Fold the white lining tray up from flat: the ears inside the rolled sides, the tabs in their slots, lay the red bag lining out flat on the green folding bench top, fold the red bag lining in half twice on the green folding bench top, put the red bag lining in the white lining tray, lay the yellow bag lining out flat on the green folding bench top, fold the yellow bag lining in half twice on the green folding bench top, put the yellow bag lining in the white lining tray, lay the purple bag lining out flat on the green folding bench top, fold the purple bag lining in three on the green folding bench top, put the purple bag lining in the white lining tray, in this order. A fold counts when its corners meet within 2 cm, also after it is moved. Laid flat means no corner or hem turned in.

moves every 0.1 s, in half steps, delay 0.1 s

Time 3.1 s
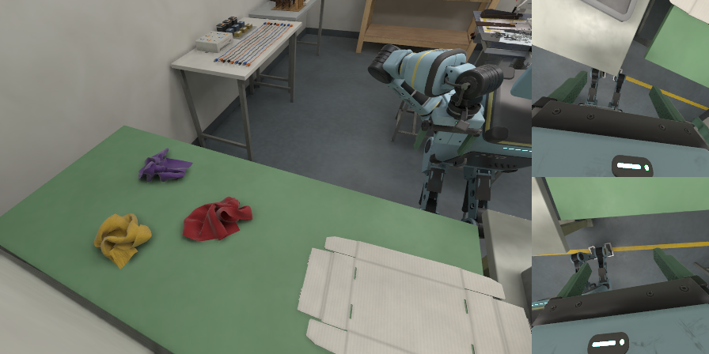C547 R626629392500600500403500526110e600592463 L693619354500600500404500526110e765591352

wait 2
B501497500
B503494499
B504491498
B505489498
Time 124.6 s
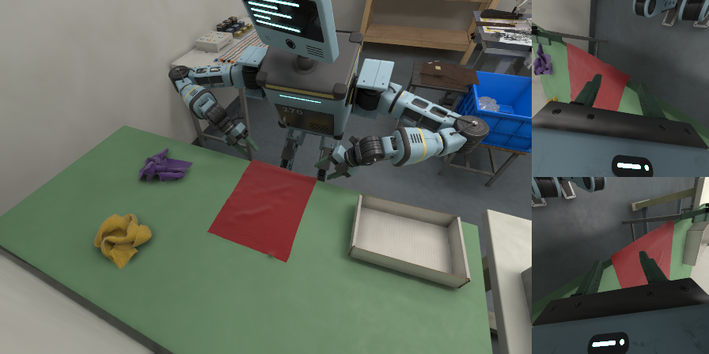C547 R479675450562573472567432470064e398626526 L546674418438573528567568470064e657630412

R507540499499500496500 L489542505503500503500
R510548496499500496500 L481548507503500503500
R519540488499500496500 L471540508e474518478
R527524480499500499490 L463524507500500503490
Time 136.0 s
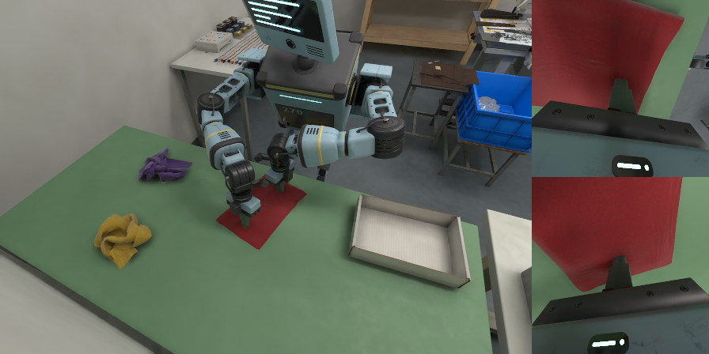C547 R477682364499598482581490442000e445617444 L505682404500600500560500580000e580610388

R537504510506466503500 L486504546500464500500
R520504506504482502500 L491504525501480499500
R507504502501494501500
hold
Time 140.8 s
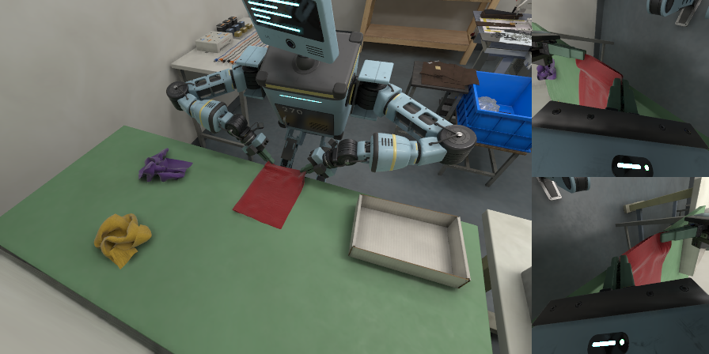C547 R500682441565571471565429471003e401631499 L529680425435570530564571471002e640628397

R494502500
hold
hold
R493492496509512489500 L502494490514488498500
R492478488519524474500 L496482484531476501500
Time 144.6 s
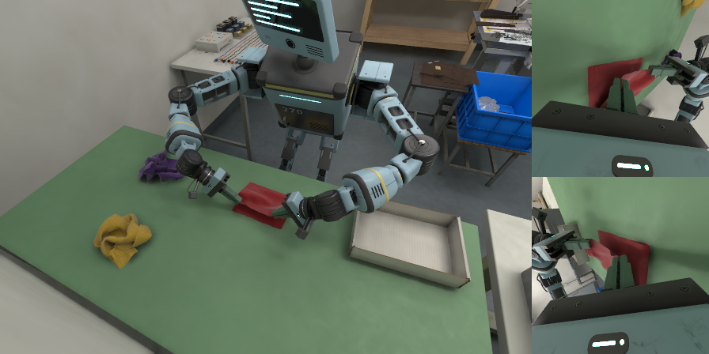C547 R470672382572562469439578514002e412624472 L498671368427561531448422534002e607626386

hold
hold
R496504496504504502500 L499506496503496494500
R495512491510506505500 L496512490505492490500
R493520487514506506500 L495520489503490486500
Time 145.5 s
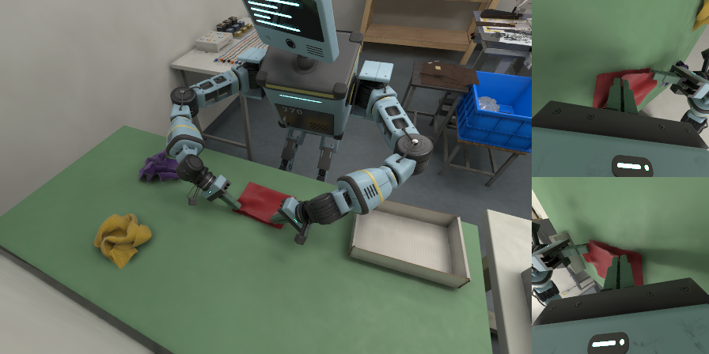C547 R468677379568568472437573526002e416622468 L497676366432568529438427527005e602624385

R503494500500500500510 L500494503500500500506
R494494505 L508494500
R483494511 L518494496
R468490519 L536494491
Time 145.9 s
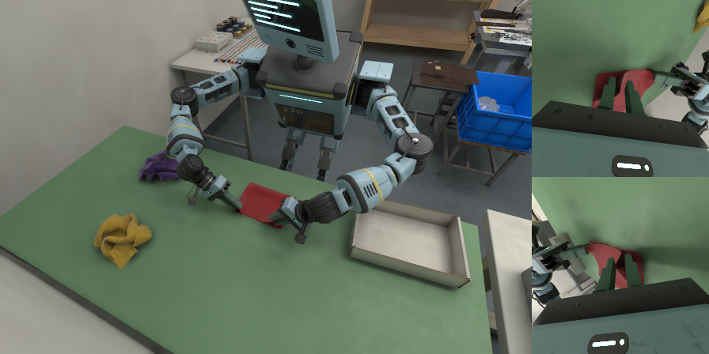C547 R468677380568568472437573526018e415622469 L498675366432568528437427526018e604624385

R461480523 L546490487e537488504
R467462520 L544472489
R478446515e488466519 L533450491
R487452510e494468511 L520448495
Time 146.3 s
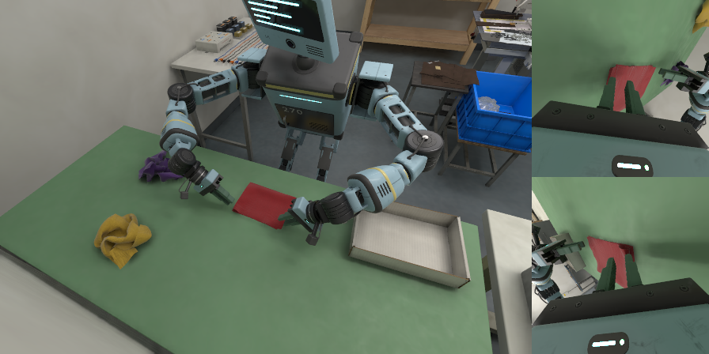C547 R461672383568568472437573526018e411620473 L506672363432568528437427527018e610622386

R494468505e497482506 L511458497
R496486501e498494504 L504476499
Re500498500
hold
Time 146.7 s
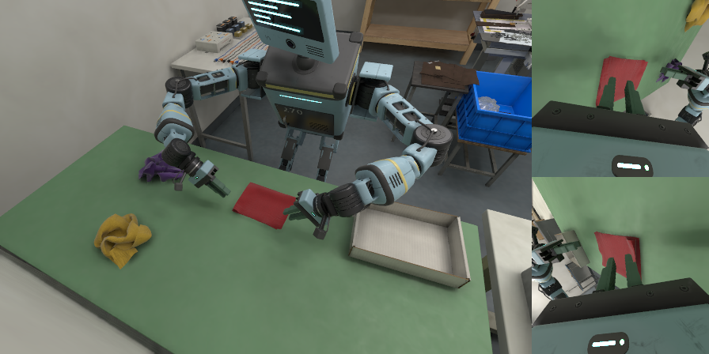C547 R459665385568568472437573526018e410615475 L509663363432568528437427527018e613618387

hold
R508498506493488513482 L498500507486512497482
R514498512485474528500 L498498516471528492500
R524496519478456543500 L498496527452548487500
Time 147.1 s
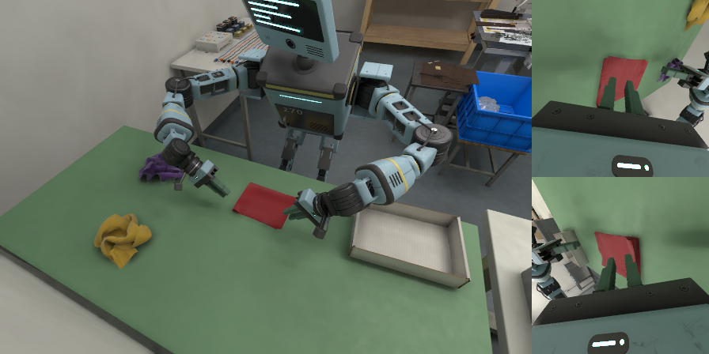C547 R460665385566570473434572523014e411614475 L509663363434570528437428531010e612617387

R529500525476442553500 L499498531440564483500e470456498
R533504526477432557500 L499502534438574478500e459454500
R532510525480428557500 L498508535443580477500e452458501
R532516525486424555500 L498516535450584473500e445466503
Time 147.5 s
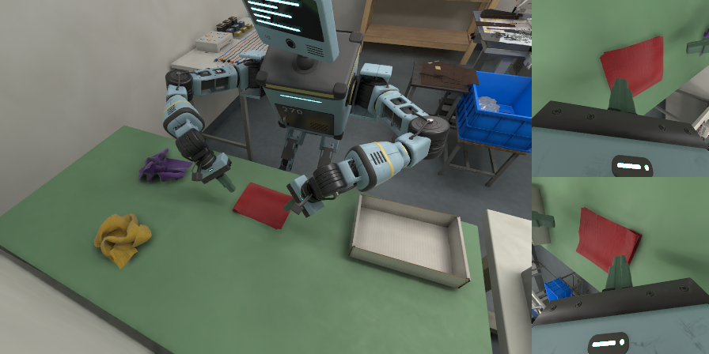C547 R466665391543589483411538473000e416604470 L509663371458589519461463584000e603607387

R530520526493422551500 L498520535456584470500e438472504
R530526526499422548500 L498526535463586469500e436480505
R530534526503424544500 L498534532470584468500e429488506
R526548519505438534500 L499548525480566473500e439500505
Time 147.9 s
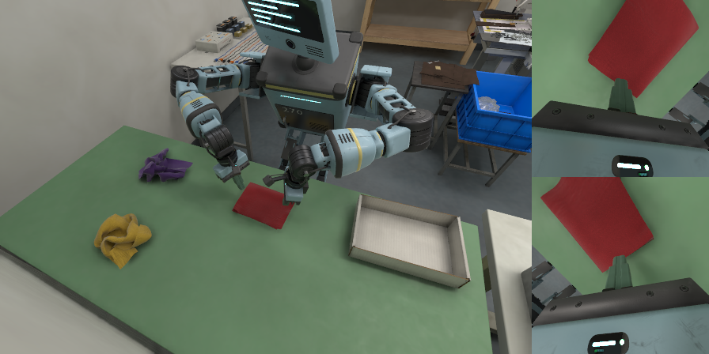C547 R473670396514599495434505425000e426599461 L508669378487599507518496598000e589603387

R517558512505458523500 L500558517488544481500
R508556506505480511500 L500554508493522490500
R501542501 L500542503
R500524494500500500500e506506495 L500524497
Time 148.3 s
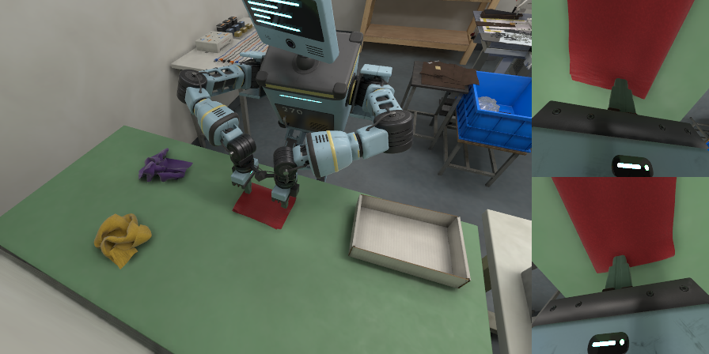C547 R476681399500600501456500410000e431603456 L508680381500600499545501590000e583606387

R499508487499498499500 L502510490500498500500
R501504480500496500500 L503506483500494500500
R499504473500496500500 L503506480
L503506486501496501500
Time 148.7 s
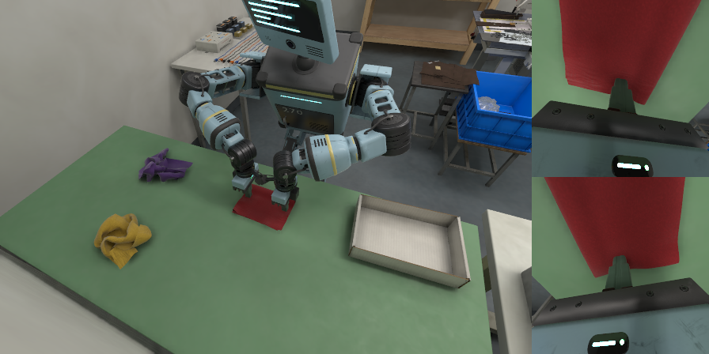C547 R476683396500600500458500409000e433603454 L508681379500600499543501590000e583607387

R499504493500498500500
hold
hold
hold
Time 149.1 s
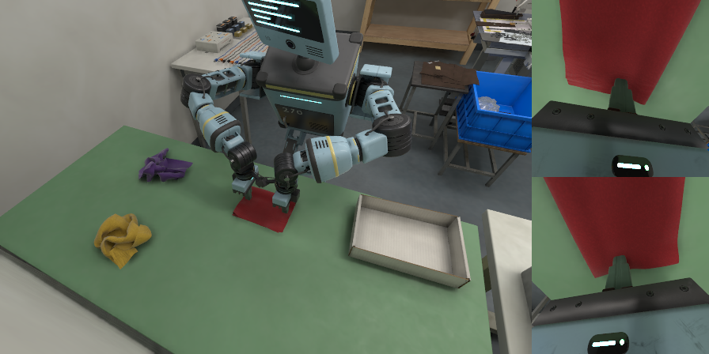C547 R476683394500600500459500409000e433604453 L509681378499600500542501591000e583608387

B492500500
B477500499
B461500498
B449500498
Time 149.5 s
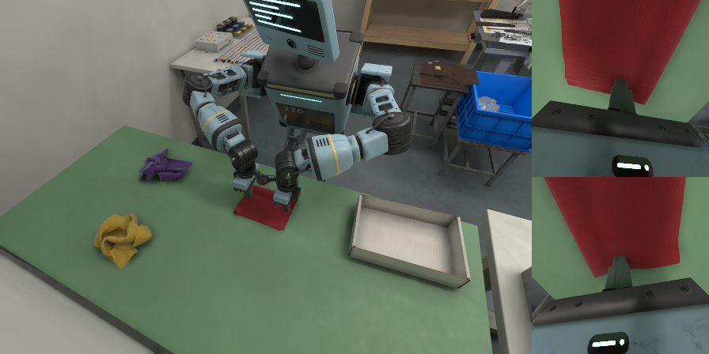C547 R479683401500600500459500409000e437604462 L511681385499600500542501591000e587607395

B444500498
B445501498
L500506500501498499500 B452501498
B464500499
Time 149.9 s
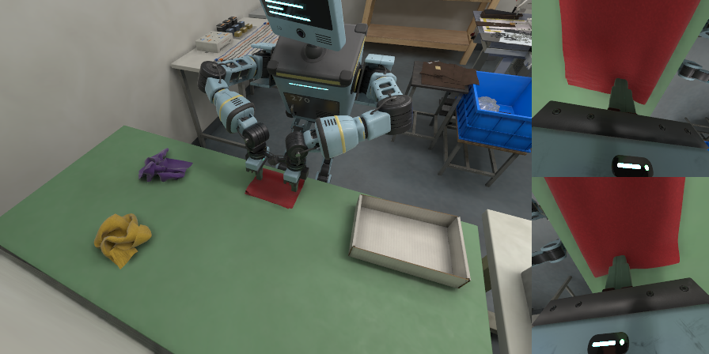C547 R488683424499600500458500409000e446604483 L521681408500600499542501591000e595608416

B479500499
hold
hold
hold
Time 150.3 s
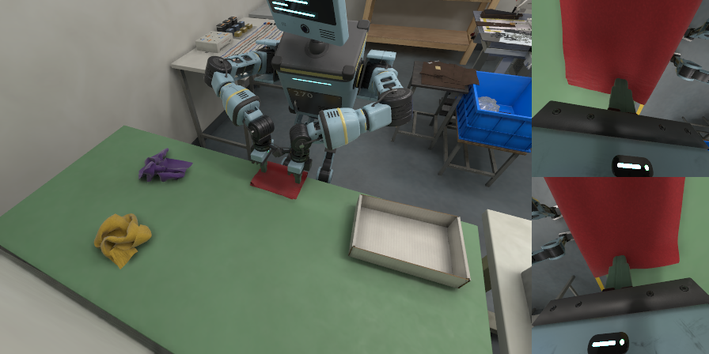C547 R490683429500600500458500409000e448604489 L523681413500600499542500591000e597608421

hold
hold
R500504500
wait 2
R503502506 L503502506
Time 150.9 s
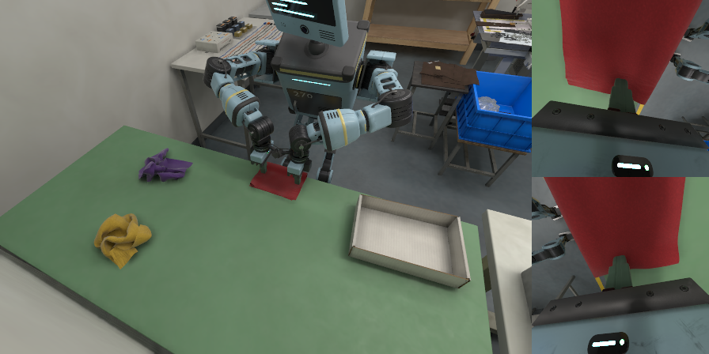C547 R490683428500600500458500409000e448604488 L522681412500600500542500591000e597608420

R507504513 L505504514
R507504516 L508506517
R507502516 L508504517
R504492510500500500500 L504494510
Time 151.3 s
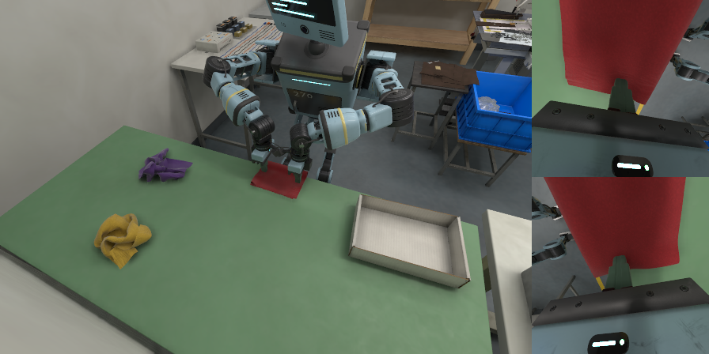C547 R491683431500600500458500409000e447603489 L524681415500600499542500591000e598607420

R503480506496500501540 L503480506497500503540
R504470507481500509540 L504472507481500509540
R508470514466500516540 L507470516466498516540
R509478519451500524540e501440524 L511478523451498521540e527450511
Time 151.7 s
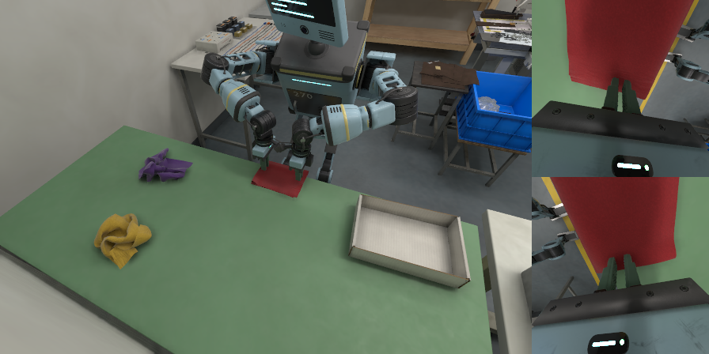C547 R492678433495599491459490410029e445597492 L524677416496599490542510590023e603602421

R511488523441500528530 L513488526441500525536e517452512
R515492524438498528500 L513492529440500527500
R516492526438498528500e512506486 L512490530440500529500
R516488526438500528500e524532467 L512486530440500529500
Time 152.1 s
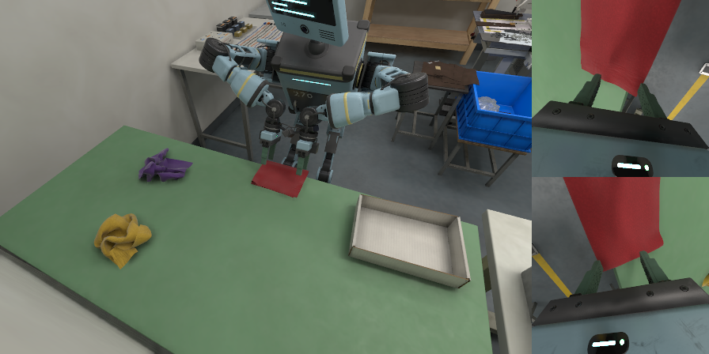C547 R494676438479588456464452420066e448589494 L527675421481588456537548579066e604595423

R516486526440500527500 L510486529441500528500
R515484522450500520500 L509486524451500524500
R512490516464500515500 L507490519466500516500
R504494507481500509500 L503494509483500508500
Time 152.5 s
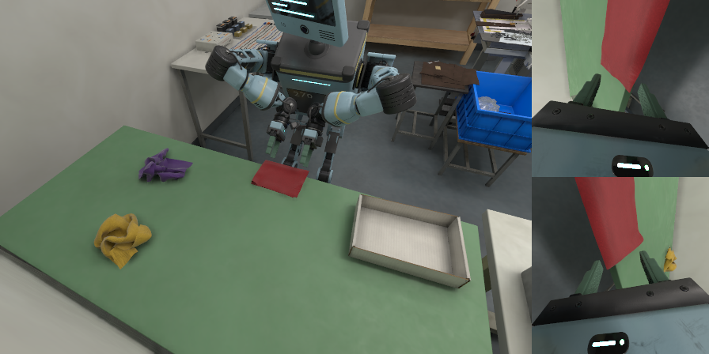C547 R498673444466555424477416450066e457596485 L530672428466555424523584550066e592599424

R501500501494500503500
R500500500
R500500500 L500502500
R500502500 L500502500499500501500
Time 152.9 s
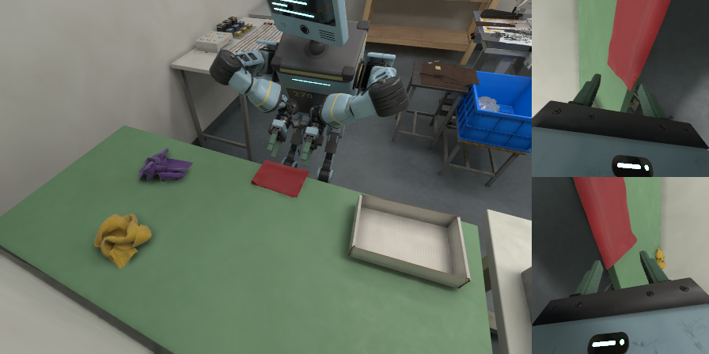C547 R498673444465550421479413454066e458597484 L530671429464550421521586546066e591599424

R500508503497500503500 L501510504496500501500
R500518506491500505500 L501518507491500503500
R501532507489500505500 L501532507489500505500e459532506
R501542504486500505500 L500542506487500507500e459546503
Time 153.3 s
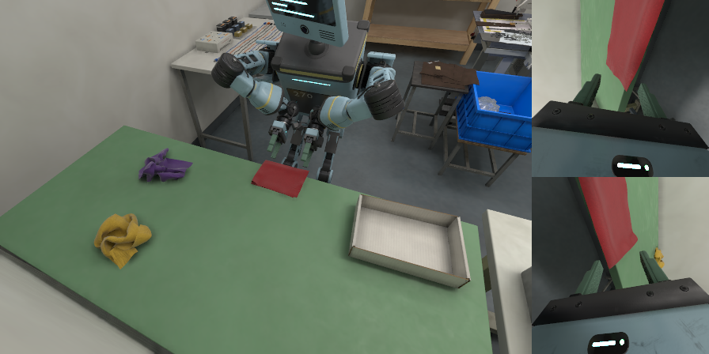C547 R498675445463546419482411458066e459599482 L530674430463546419519589542066e588602424

R496544493 L496544496490500504500
R491540481e510526490 L492540483
R484526468e504506499 L485524467
R481512460499500501496 L483512461500500500496
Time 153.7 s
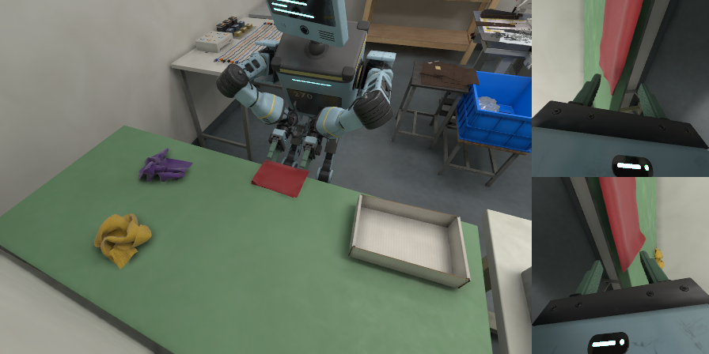C547 R497684443463541417483409463066e463607478 L529683427463540416517592537066e582610424

R483498464 L485498464
R489490477500500500487 L491492476501500499488
R497486491 L496486490e507482502
R501488501501500499485 L500488503500500500484e497484503
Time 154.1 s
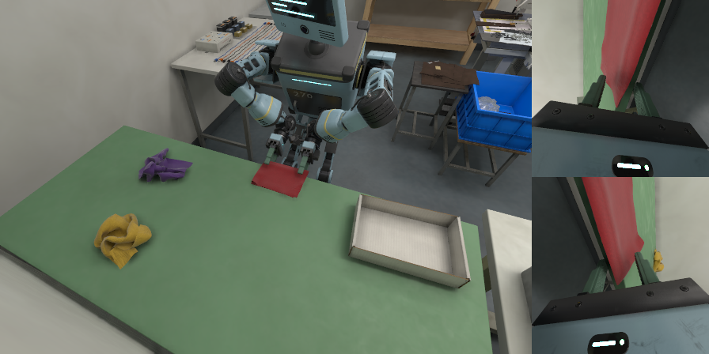C547 R494683436462540417483408463050e462606479 L526682421463541417517591537050e585609423

R503492509 L503490509
R503494509500500500484 L503494509500500500483
R504504510 L505504509
R504500507500500500479 L503500509500500500480
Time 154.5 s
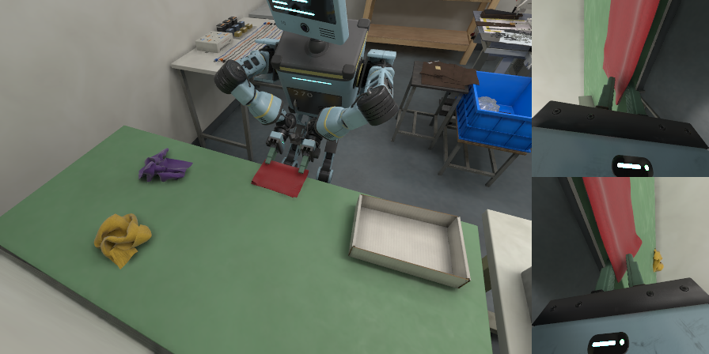C547 R495682438462541417483409463020e462604480 L527681423463541417517591537019e584607424

R504500507 L501500507
R503502506 L503502506
hold
R501502501 L501504501
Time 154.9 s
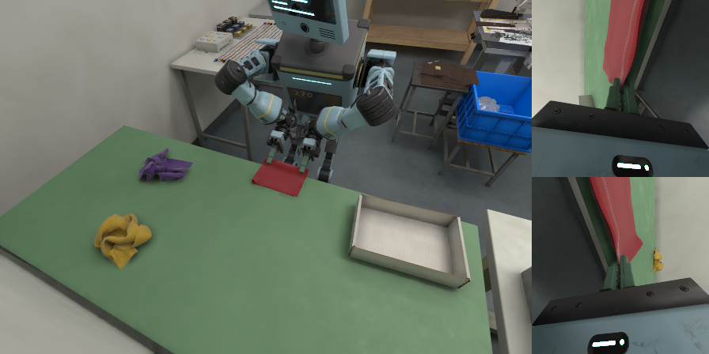C547 R495682439462541417483409463003e462605479 L528681424463541416517591537004e584607424

hold
L501502501
hold
hold
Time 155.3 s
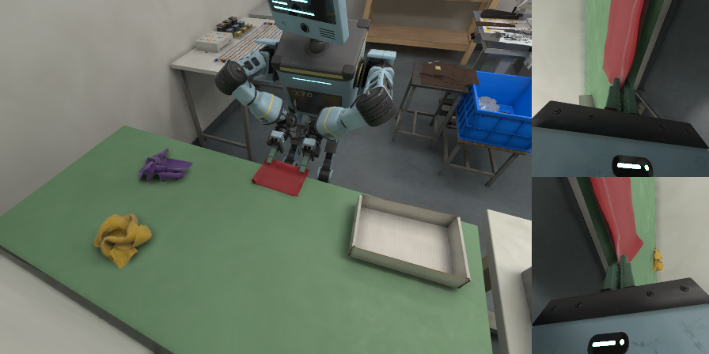C547 R495682439462541417483409463003e462605479 L528681424463540416517592537004e583608424

R497490497506500497500 L499490496509500497500
R495476491516500493500 L497478491517500492500
R493458487527500488500 L495460486527500488500
R491446484534500484500 L492446483534500484500
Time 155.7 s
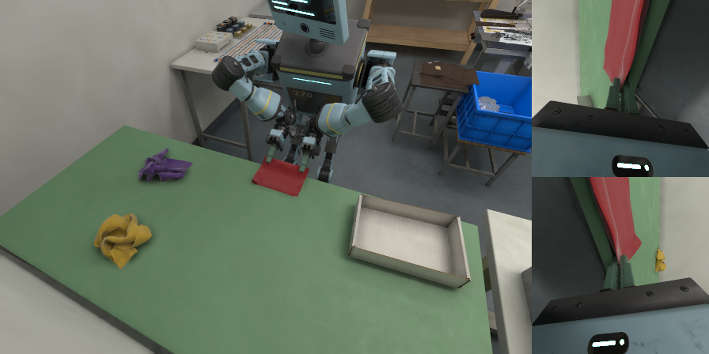C547 R494678438464551422479414453003e457598484 L527676422465551421521586547004e590601423

R489434480539500483500e440438565 L491434479539500483500e572418512
R488428478543500481500e446448565 L489428477542500483500e572428515
R487418474544500480500e453462558 L488418473544498480500e566458509
R485410473546500479500e465478544 L488410470546498479500e551474507
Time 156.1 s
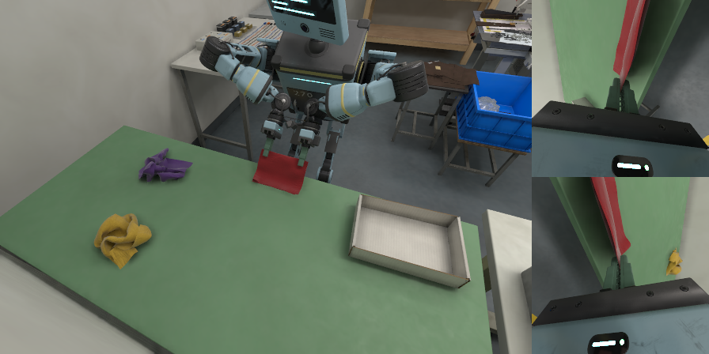C547 R492662433473576441469435430003e446586497 L525661417474576440531565569004e605587425

R485410473547500477500 L488408470547500480500e527474511
R487406474546500479500 L487406471544500480500
R488406473540500481500 L488406470540500481500
R487410471536500483500 L488410470536502483500
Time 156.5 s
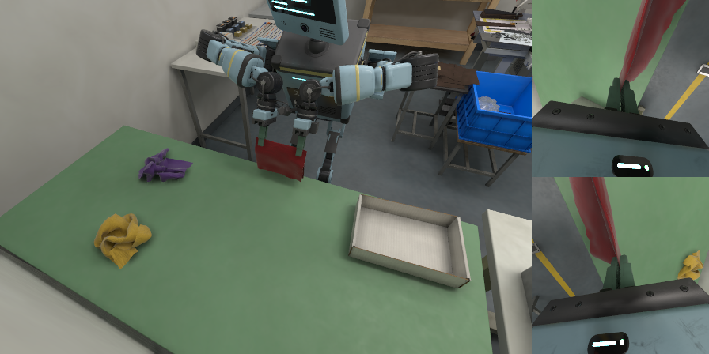C547 R489641426486594468461465415003e445582500 L522640411486594468538535586004e607582428

R488428476527498488500 L489428474526502489500
R492450483516498493500 L492450480516500493500
R497476491 L496474490
R497492497
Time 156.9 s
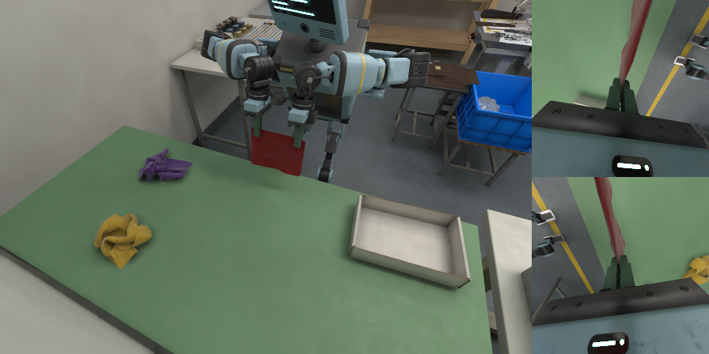C547 R488630422492598481460479411003e450582496 L520628407491598481540520589004e601582429

hold
hold
hold
hold
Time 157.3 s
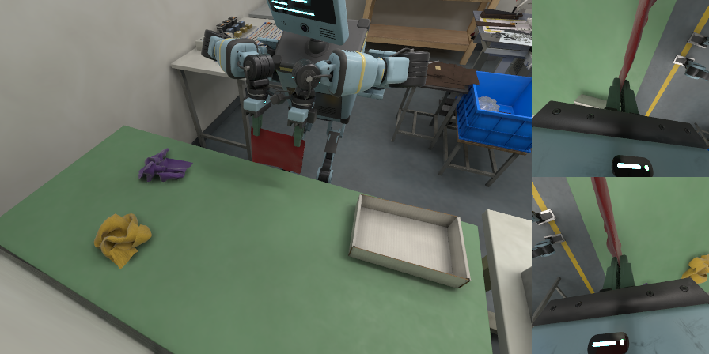C547 R487630422491598481460479411003e450582497 L520628407491598481540521589004e601581429

L500500497
hold
hold
hold
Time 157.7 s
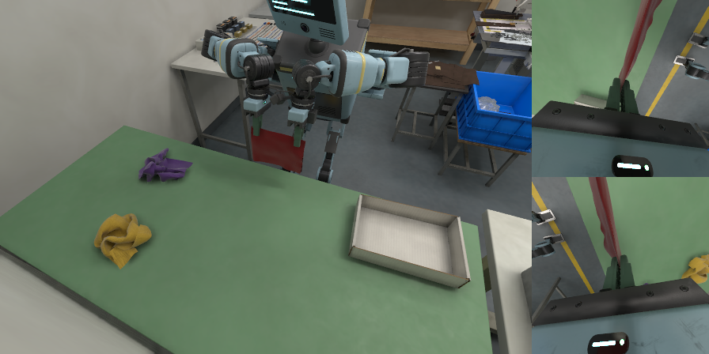C547 R487630422491598481460479411003e450582497 L520628406491598481540521589004e601582429

hold
B501501500
B501504500
B502507500
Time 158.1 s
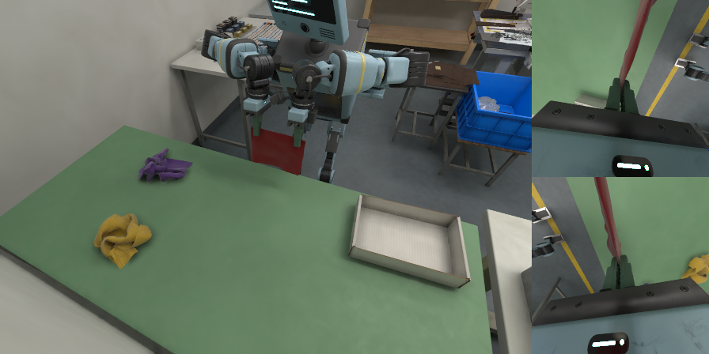C547 R487630422492598481460479411003e450582496 L520628406491598481540521589004e601582428

R503500500 B502510500
B503512500
B504515500
B505518500
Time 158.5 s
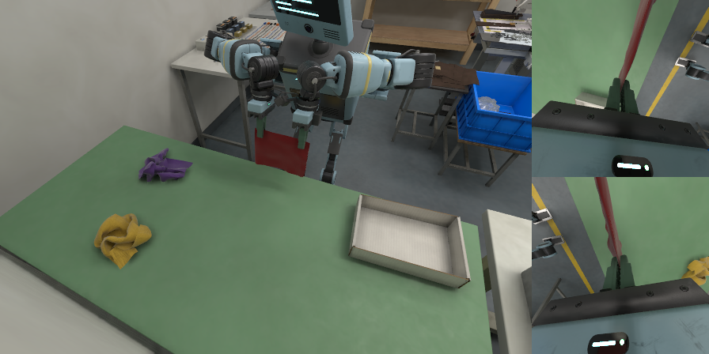C547 R492630418492598480460479411003e454582493 L524628403491598481540521589004e605582425

B505521501
B506524501
B506526500
B507528500
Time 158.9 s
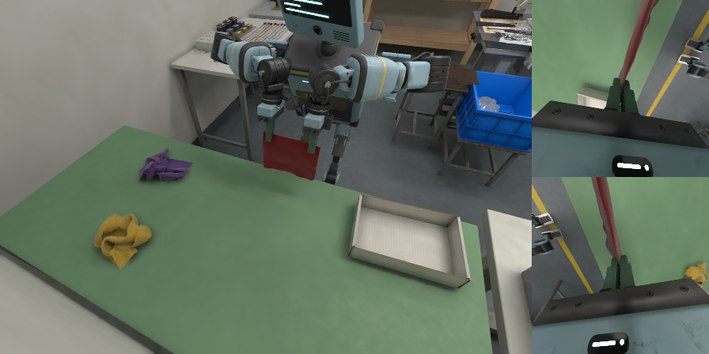C547 R500630412491598481460479411003e463582486 L532628396491598481540521589004e614582418

B508530500
B508533501
B508534501
B509536501
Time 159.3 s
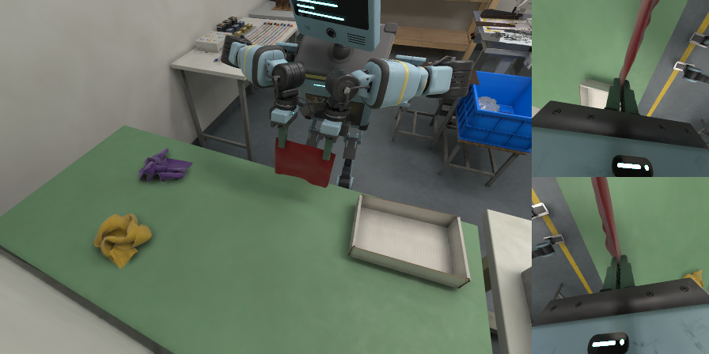C547 R512630403492598481460479411003e474582477 L544628387491598481540521589004e625582410

B509537500
B509538500
B510538500
B510539501
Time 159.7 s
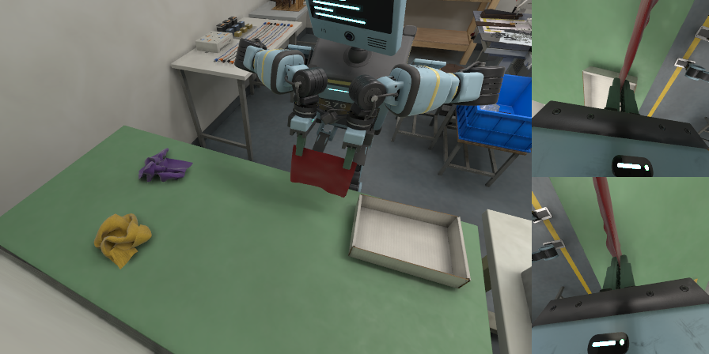C547 R525630392491598481460479411003e487582467 L557628377491598481540521589004e638582399

B510540501
B510540501
B510540500
B510540500
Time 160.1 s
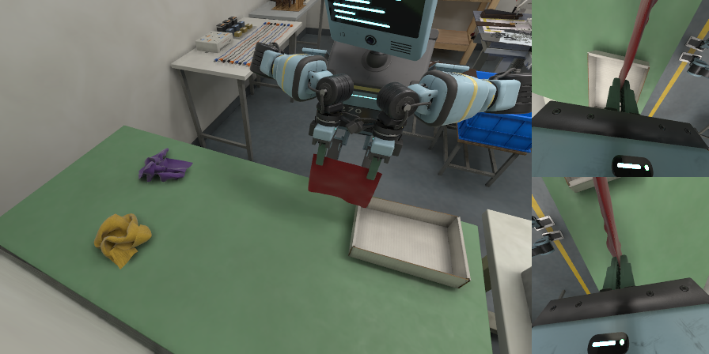C547 R539630381492598481461479411003e501582456 L572628366491598481540521589004e652582388

L500500500 B509539500
B509538501
B509538501
B509537501
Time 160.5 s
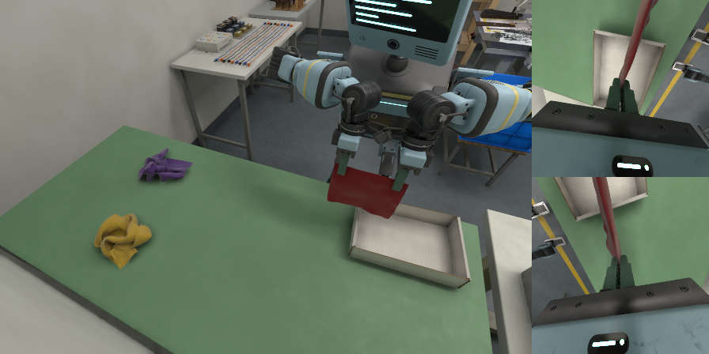C547 R553630371492598481461479410003e515582445 L585628355491598481539521589004e666582378

B509535500
B509533500
B508532500
B507530501
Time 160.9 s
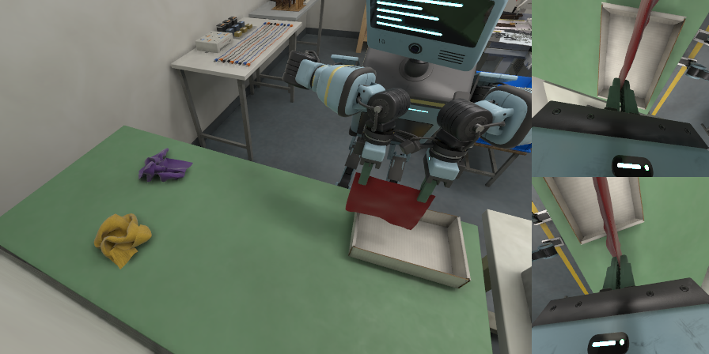C547 R565630361492598481461479410003e527582435 L597628346491598481539521590004e678582369

B507528501
B506525500
B506523500
B505520500
